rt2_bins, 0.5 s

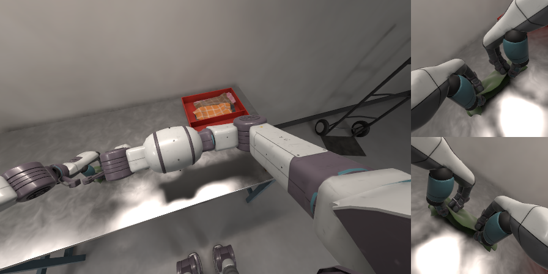R 521 245 54, 0 8 -100, 98 18 1, 6, tips 22 44 153, 30 71 155, 6 71 154. L 520 357 53, -1 -7 -100, -97 22 0, 12, tips 22 -42 153, 30 -74 155, 6 -74 155. Base. Head -14 54. Camera 164 -18 673, 56 -14 -81, -25 -97 0

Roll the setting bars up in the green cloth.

0 119 128 128 128 128 128 221 128 126 128 128 130 128 128 130 128 119 128 128 128 128 128 208 128 129 128 128 127 128 128 127 128 128 128 128 128 128
